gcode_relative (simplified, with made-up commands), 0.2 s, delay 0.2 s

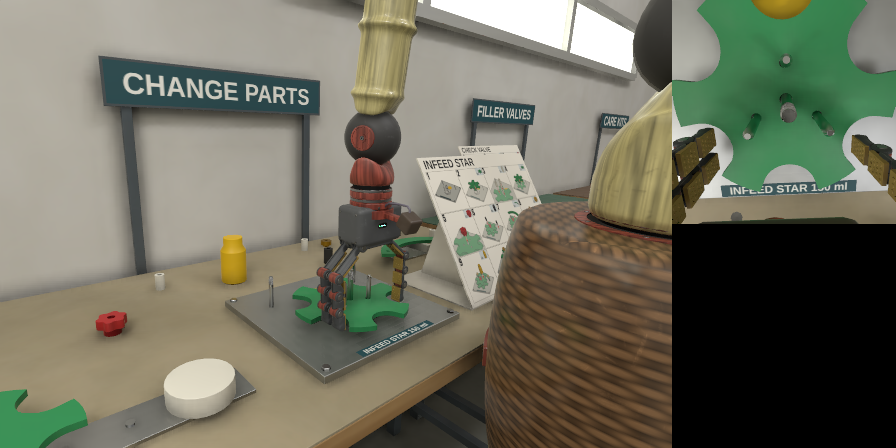R 387 -44 850, -1 -1 -100, -41 -91 1, 132. Base. Camera 182 525 1140, 41 -88 -23, -90 -43 2

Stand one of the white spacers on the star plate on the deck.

G91 G1 X8.8 Y0.6 Z46.3 A0.4 B-0.1 C-0.5 S91.5
